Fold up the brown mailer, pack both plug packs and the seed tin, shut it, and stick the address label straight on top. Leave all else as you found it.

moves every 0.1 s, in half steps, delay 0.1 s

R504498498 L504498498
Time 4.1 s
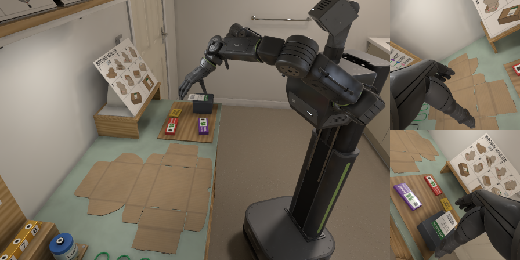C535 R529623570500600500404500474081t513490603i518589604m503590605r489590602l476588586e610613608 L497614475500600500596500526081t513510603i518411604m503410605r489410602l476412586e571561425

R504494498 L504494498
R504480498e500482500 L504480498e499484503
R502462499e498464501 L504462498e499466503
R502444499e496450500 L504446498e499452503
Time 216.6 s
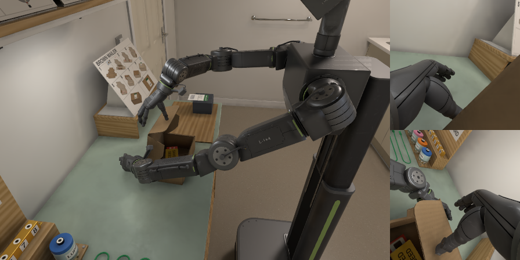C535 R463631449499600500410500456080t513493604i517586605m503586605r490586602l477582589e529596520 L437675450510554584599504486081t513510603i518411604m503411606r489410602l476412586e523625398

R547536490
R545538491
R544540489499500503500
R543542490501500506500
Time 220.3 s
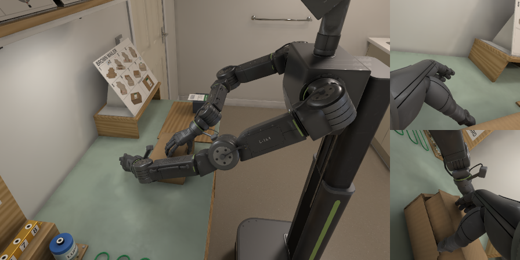C535 R483667445479598505412483455077t512497605i518588605m503586605r490586602l476584588e538618525 L437675450510554583599504486081t513510603i518411604m503411606r489410602l476412586e523625398

R507516501494500476500i501495502
R504506500i501496501
hold
Ri500499500m501498500
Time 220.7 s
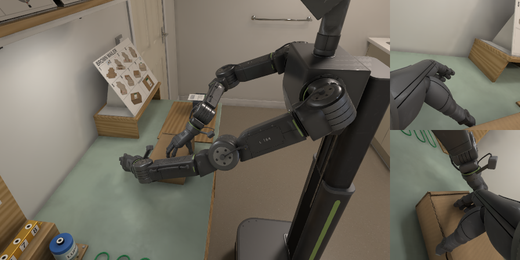C535 R484669445495600501410495456080t512493604i519583606m503587605r490586602l476584588e537616524 L437675450510554583599504486081t513510603i518411604m503411606r489410602l476412586e523625398

hold
R505494504t500503500i499498499m501497500r500496500l500497501 L503492496t500493501i500502501m500503500r500503500l500502501
R512468530t500509500i499494499m500492500r500491500l500493503 L489470481t500487501i500508501m500508500r500509500l500506503
R518438558t500512500i499490499m500488500r500487500l500489503 L473446460499498503500t500485501i500512501m500511500r500512500l500508504
R522426582499506507500t500511500i500489500m500488500r500487500l500487502 L471434434497496504500t500487500i500512500m500511500r500512500
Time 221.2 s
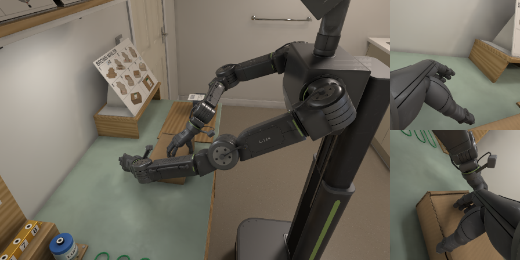C535 R485667447495600501410496456068t513499605i518578605m503581605r490580602l477577591e538614529 L435673448510554584599504486072t513501605i518417606m503416606r490416602l477416588e522623397

R519432590497512515500t500511500i500487500m500488500r500487500l500489500 L480438417497494506500t499488500i500511500m500511500r500512500l500507503
R515448594495520523500t500512500i500488500m500488500r500488500l500493499 L492440406497492506500t499487500i500511500m500512500r500512500l500510502
R512460596493524529500t500511500i500495500m500489500r500495500l500500499e561494578 L504442407498490508500t500493500i500512500m500512500r500512500l500514502
R508468598493528533500t500503500i500496500m500495500r500495500l500498500e565498574 L524442410498488508500t500495500i500511500m500512500r500510500l500514501
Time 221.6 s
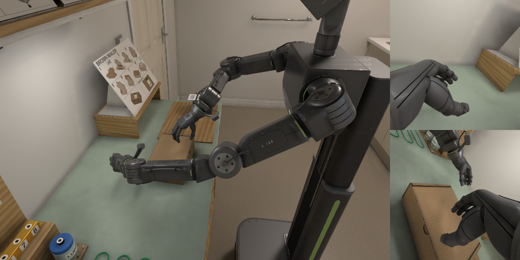C535 R488656461487599499409488461043t513511605i518565605m504568605r490566602l477564592e544611541 L431663435505556583599507489046t512488605i518430606m503428606r490430602l477424591e524626387

R506470599492530536500t500503500m500497500 L544442417499488510500t500497500i500505500m500506500r500505500l500506500
R505472600492530536500t500503500i500497500 L560442422499488510500i500503500m500504500r500503500l500504500
R506472599492530536500t501512498i500494499m500497499 L562444430499490510500i500503499m500501499
R506474599492530536500t500503499i500498500m500499500 L548460454499494507500t501491498i500507499m500504499
